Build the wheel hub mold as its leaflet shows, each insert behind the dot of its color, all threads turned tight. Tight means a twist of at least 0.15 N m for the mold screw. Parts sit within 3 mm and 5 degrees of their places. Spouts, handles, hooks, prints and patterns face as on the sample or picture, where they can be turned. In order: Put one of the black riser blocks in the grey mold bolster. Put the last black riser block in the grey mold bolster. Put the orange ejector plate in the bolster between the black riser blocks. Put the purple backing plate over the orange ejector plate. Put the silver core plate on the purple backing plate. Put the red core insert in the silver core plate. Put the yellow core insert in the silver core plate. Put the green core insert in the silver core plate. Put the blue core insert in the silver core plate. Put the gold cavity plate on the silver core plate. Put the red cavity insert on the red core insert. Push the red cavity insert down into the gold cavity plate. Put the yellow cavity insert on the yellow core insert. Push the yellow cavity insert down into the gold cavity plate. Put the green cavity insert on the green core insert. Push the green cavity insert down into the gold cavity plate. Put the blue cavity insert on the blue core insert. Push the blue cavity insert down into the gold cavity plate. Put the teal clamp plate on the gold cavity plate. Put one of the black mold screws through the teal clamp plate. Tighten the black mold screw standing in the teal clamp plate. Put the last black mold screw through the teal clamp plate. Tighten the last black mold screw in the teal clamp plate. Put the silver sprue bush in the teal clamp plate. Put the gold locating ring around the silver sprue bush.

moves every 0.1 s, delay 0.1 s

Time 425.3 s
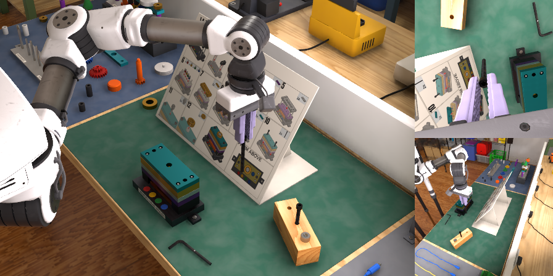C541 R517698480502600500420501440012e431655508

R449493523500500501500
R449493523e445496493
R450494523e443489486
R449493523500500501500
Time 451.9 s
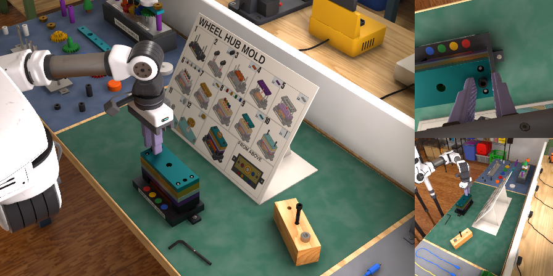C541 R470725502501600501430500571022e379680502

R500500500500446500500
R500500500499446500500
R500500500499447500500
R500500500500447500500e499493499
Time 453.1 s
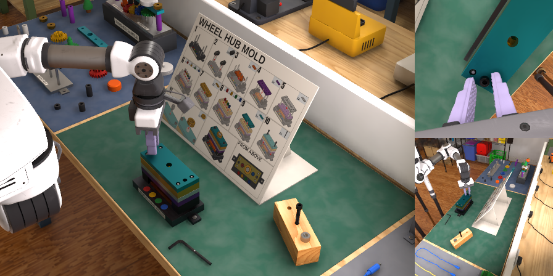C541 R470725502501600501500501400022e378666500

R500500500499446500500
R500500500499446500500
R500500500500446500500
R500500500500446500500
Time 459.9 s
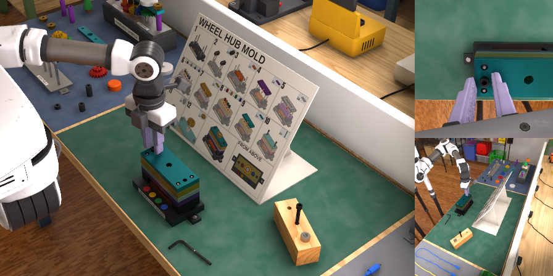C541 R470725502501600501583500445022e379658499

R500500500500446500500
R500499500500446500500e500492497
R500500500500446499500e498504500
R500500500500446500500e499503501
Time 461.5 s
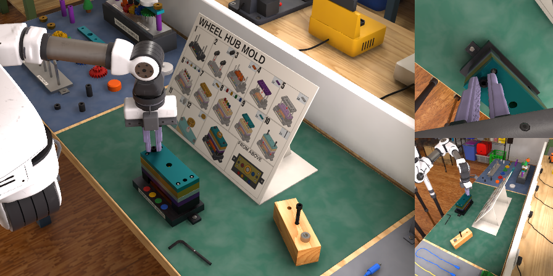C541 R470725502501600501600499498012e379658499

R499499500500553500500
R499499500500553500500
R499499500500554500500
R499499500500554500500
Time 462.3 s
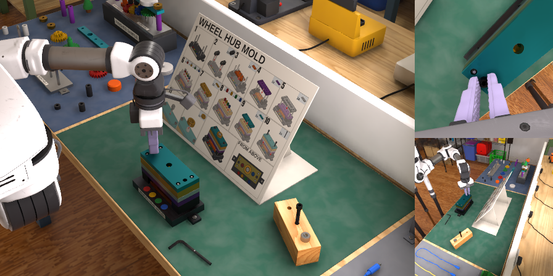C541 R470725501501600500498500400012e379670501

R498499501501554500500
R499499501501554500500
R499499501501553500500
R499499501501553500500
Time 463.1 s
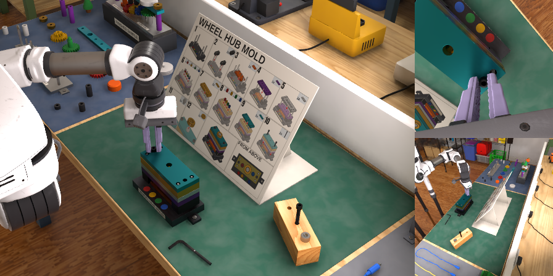C541 R470725501501600500400501503012e379677502

R499499502501554500500
R500499502501553500500
R499499501501552500500
R499499500501543500500
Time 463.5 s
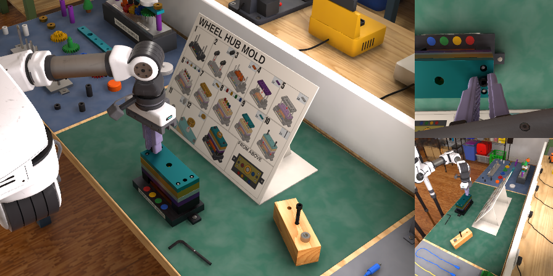C541 R470725502501600500431501573012e380681503

R498499501500531500500
R499499501500517500500
R500500500500492500500
hold
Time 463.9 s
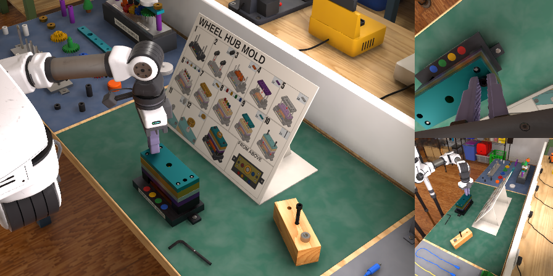C541 R470725501502600500471501596011e380682503

hold
hold
hold
R500500500500505500500
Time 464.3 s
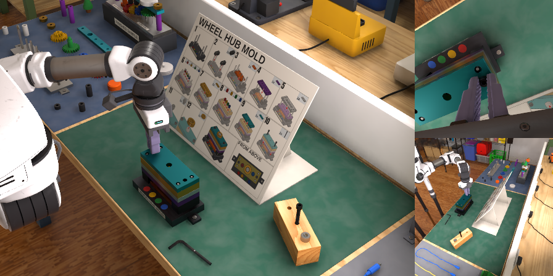C541 R470725501502600500461501592011e380682503

R500500500500511500500
R500500500501514500500
R500500500501514500500
R500500500500509500500
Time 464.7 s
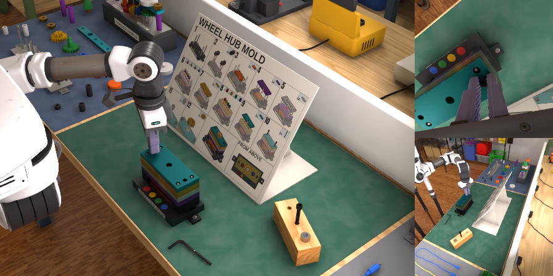C541 R470725501502600501475500597011e380682503

hold
hold
R500500500500492500511
R500500500500480500500
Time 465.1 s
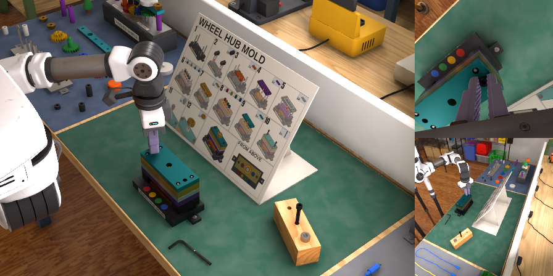C541 R470725501502600500478500598011e380682503

R500500500500467500500
R500500500499458500500
R500500500499453500500
R500500500499452500500
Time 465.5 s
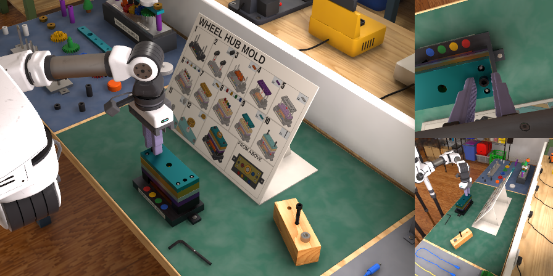C541 R470725501502600500433501575022e379680503

R500500500499452500500e501497500
R500500500500453500500
R500500500500453500500
R500500500499452500500
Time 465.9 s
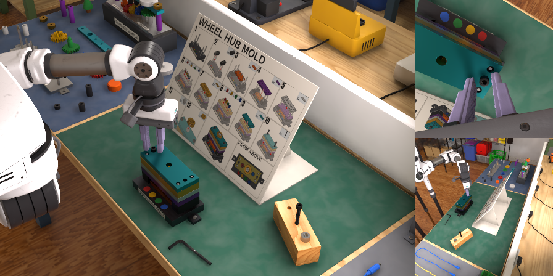C541 R470725501501600501401501514022e379678502

R500500500499452500500
R500500500499454500500
R500500500500462500500
R500500500500472500500
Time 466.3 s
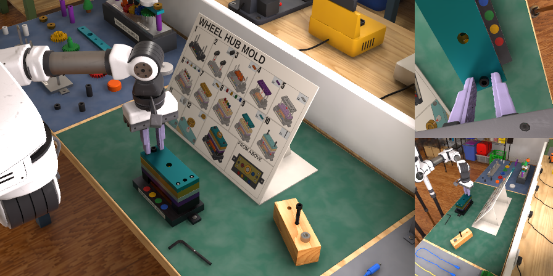C541 R470725502502600500414501449022e379675502

R500500500500485500500
hold
hold
R500500500500501500478
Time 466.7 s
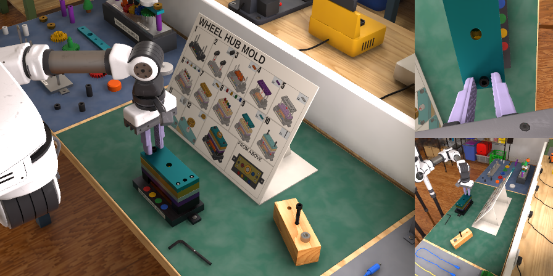C541 R470725502502600500425501434022e379674502

hold
R500500500500500500500
hold
hold
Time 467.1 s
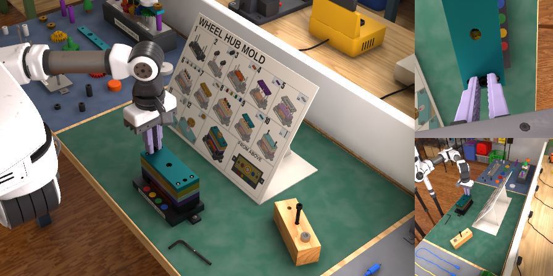C541 R470725501501600500425501434011e379674502

hold
R500500500500501500500
R500500500500506500500
R500500500500512500500
R500500500500515500500
R500500500500514500500
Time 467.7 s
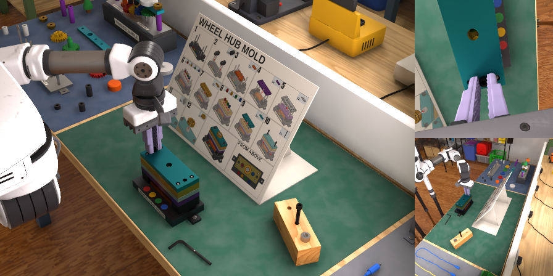C541 R470725502501600500420501440011e379674502

R500500500500509500500
hold
hold
R501500500500501500512
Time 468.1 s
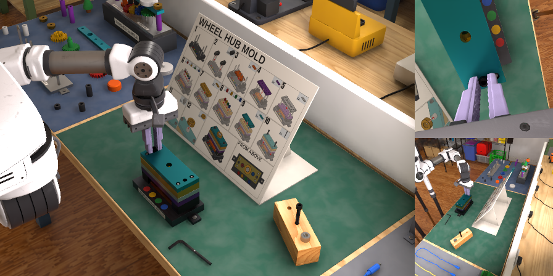C541 R470725502501600500413501450012e379675502

hold
hold
R500500500
R500499500
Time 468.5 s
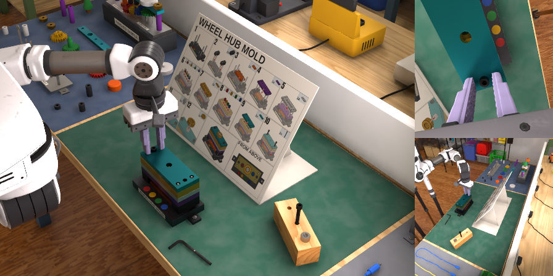C541 R470725502501600500413501451024e379675502

R500493499
R503487498500500500507
R515485491500499500500
R528485484500498500500
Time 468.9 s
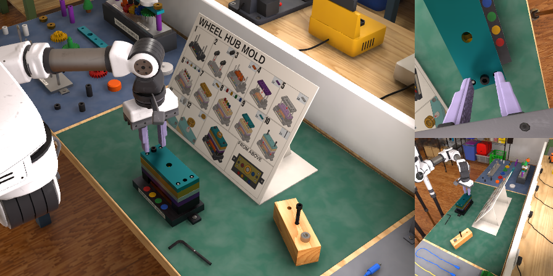C541 R471722501501600500413501451031e380673502

R539490478500498501500
R545494474500498501500
R548497472500497500500
R548497472500497500500
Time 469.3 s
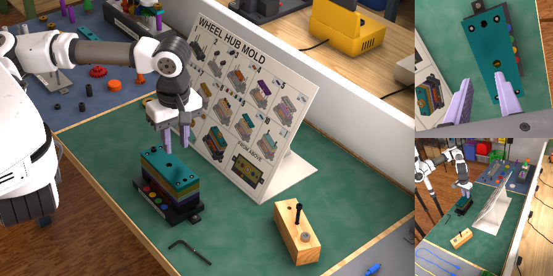C541 R486718492500600500414500449031e397668509

R548498472500498500500
R548498472500498500500
R548497472500497500500
R548497472500497500500
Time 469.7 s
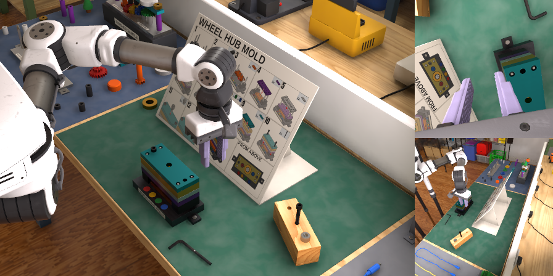C541 R506717480500600500416500445031e421664512

R548497472
R548497472500498499500
R548498472500497500500
R547498473500497500500
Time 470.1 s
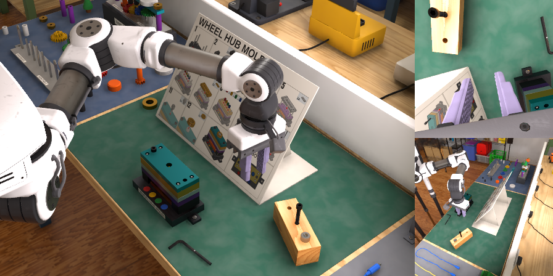C541 R527715468500600500418500442031e445661508

R544502475500498499500
R537507479500498499500
R523511487500499499500
R509513495500500498500e507509498
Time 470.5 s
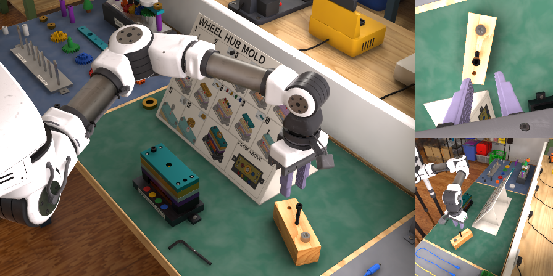C541 R545716457500600500420499439031e465661500

R501509500e500509502
hold
hold
hold
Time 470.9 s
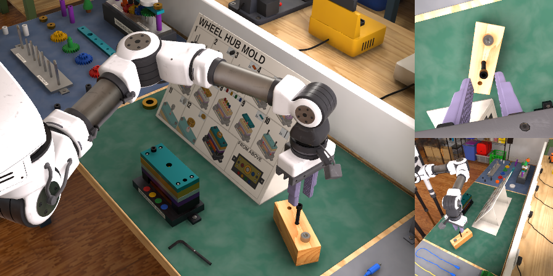C541 R547720456501600500421501439031e467664500

R501505497e501506499
R501511495
R501515496
R501513498
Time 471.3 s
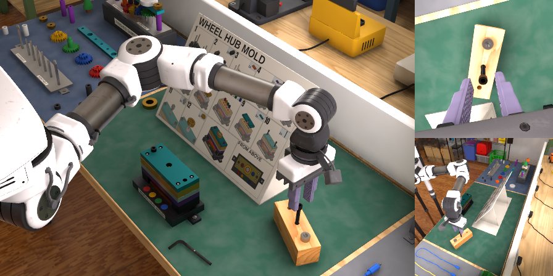C541 R548723455501600500420501439031e468666499

R500509499
hold
hold
R500500500500500500469
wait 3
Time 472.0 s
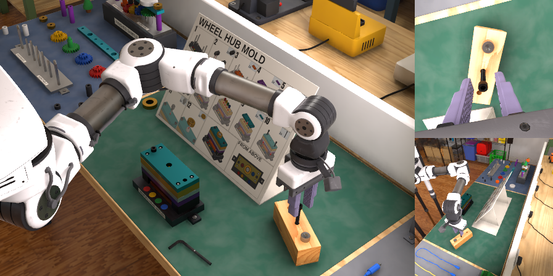C541 R548726455501600500420501439031e468668499

hold
hold
hold
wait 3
R500493500
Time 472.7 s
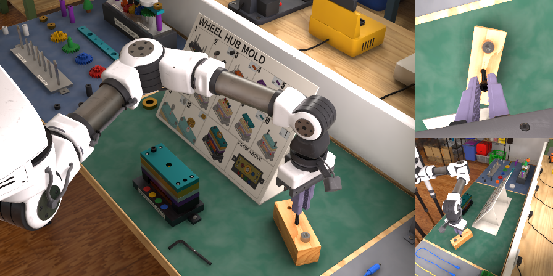C541 R548726455501600500420501439012e468668499

R500484500
R500470500
R498458501
R490452504
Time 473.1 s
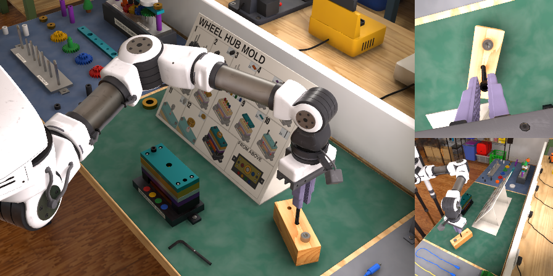C541 R548719455501600499420501439012e468665499

R480455508
R465469513
R453482517500500501500
R447489519
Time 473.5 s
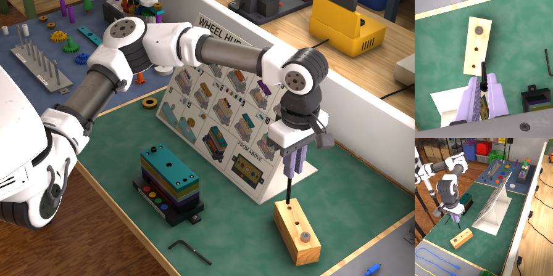C541 R539701458502600500420501439012e460656501

R446491519501500501500
R445492519
R446491520
R446491520
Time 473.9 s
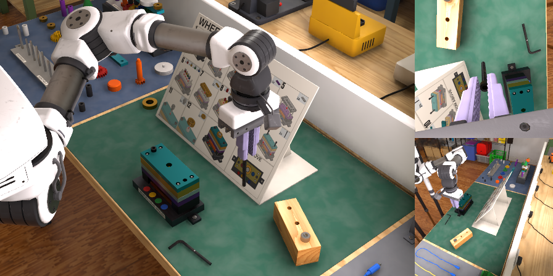C541 R517697466501600501420501439012e437654508

R447493519500500502500e440494500
R452502516e445495496
R461510513499500501500e455505497
R477516508
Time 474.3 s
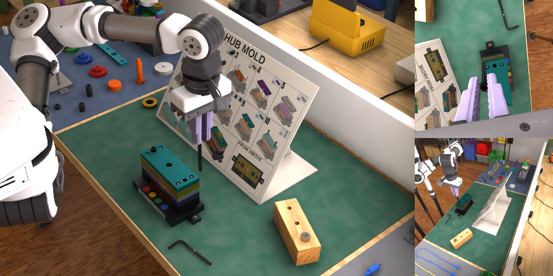C541 R495695474500600501420501439012e413654508

R492516503
R499510500
R500503500
hold
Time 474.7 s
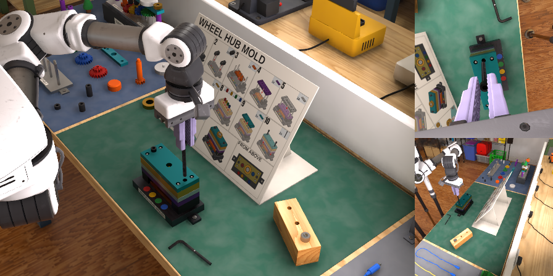C541 R489701476499600500420499440012e406657509

hold
R500503500501500501500
R500505500
R500506500501500501500
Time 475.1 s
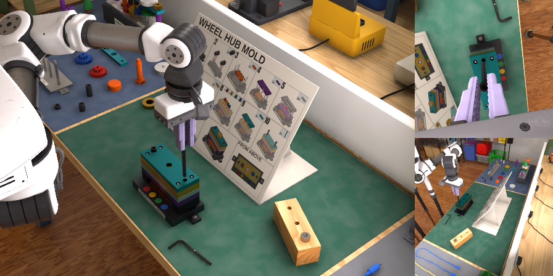C541 R489701476499600500420499439012e406657509

R500505501501499501500
R500504501
R500503500
hold
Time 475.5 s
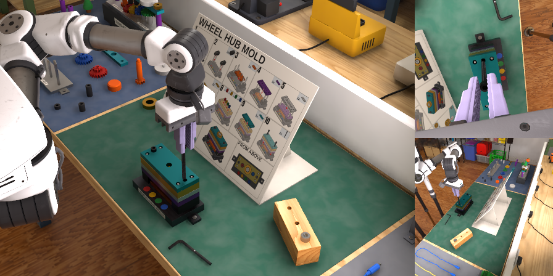C541 R489703476498600502421499439012e407657509

hold
R500501500
R500500500
R499499501
hold
R500500501
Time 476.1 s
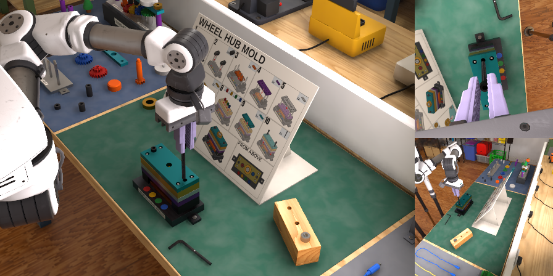C541 R489703476498600502421499439012e407657509

R500501501
R500502500
R500503500
hold
hold
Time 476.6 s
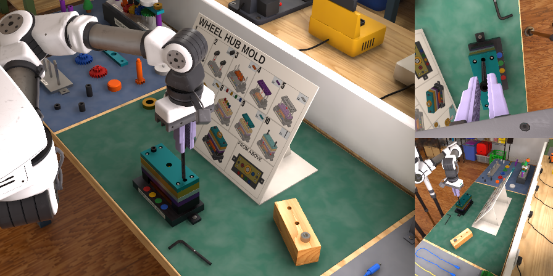C541 R489703476498600502421499439012e407657509

R500501500
R500499500
R501499498
R502499497
R502500498
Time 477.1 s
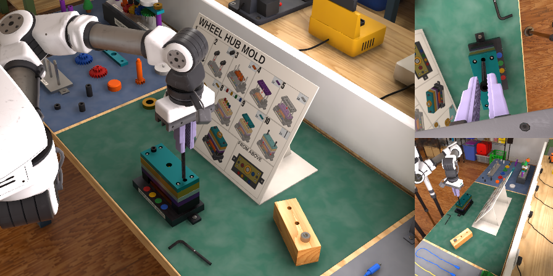C541 R489703476498600502421499439012e407657509

R501501500
R500502500
R500503500
hold
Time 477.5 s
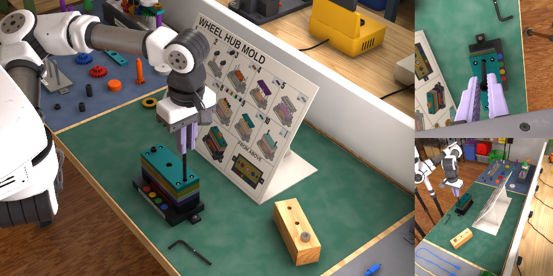C541 R489703476498600502421499439012e408657509

hold
R500501500
R499499500
R497499501
R496499503
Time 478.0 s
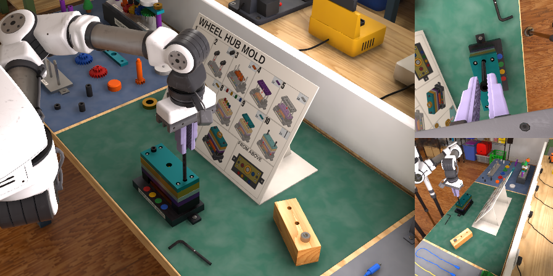C541 R489703476498600502421499439012e408657509

R497500503
R499501501
R500502500
R500502500
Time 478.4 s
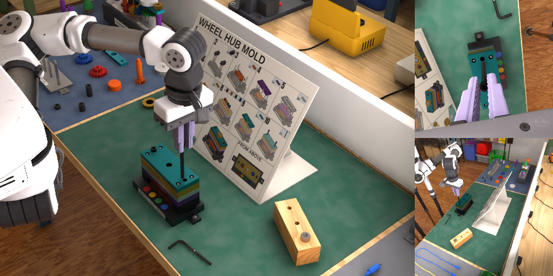C541 R488703476498600502421499439012e406657509

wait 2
R500501500
R500500500
R500500498
R501500497
R501501497
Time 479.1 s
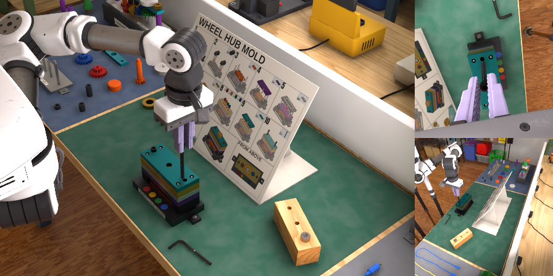C541 R488703476498600502421499439012e406657509

hold
R500502499
R500503500
hold
hold
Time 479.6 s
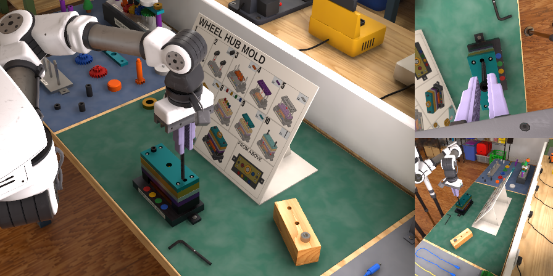C541 R488703475498600502421499439012e407657509

R500501500
R500500500
R502499502
R503499503
R503501502
hold
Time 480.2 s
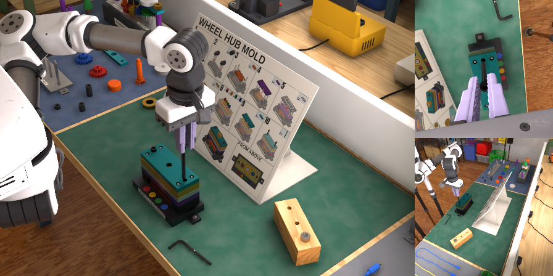C541 R489703476498600502421499439012e407657509

R500502500
R500503500
hold
hold
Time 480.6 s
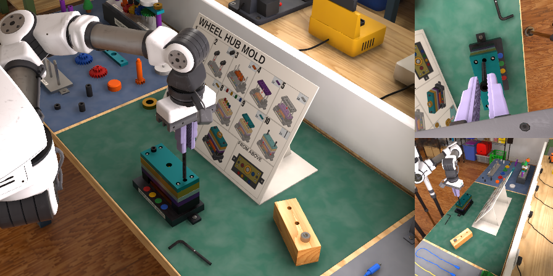C541 R489703476498600502421499439012e407657509

R500501501
R500499501
R499499502
R497499502
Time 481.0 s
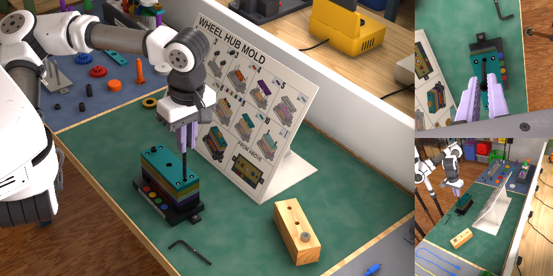C541 R489703477498600502421499439012e407657509

R498500501
R499501500
R500502500
R500502500
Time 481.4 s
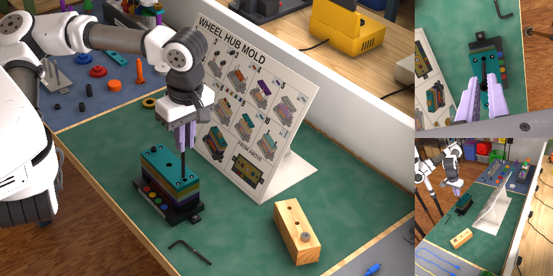C541 R489703477498600502421499439012e406657509

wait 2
R500501500
R500500500
R500500499
R501500497
R501500496
R500500496
hold
